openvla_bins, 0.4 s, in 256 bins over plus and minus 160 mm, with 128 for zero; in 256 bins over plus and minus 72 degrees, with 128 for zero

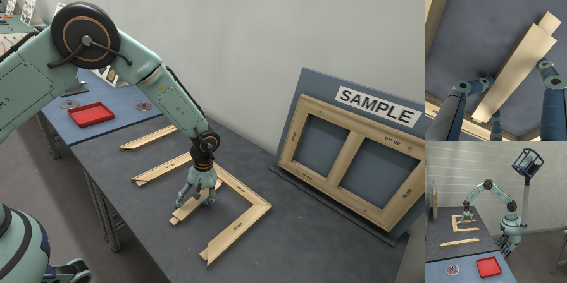R -37 196 777, -5 83 56, -78 -38 50, 99, tips 0 -13 146, 71 39 146, -69 40 147. Base. Camera 629, 8 -81 -57

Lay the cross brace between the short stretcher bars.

129 127 129 128 131 131 151 128 128 128 128 130 128 127 131 127 128 128 128
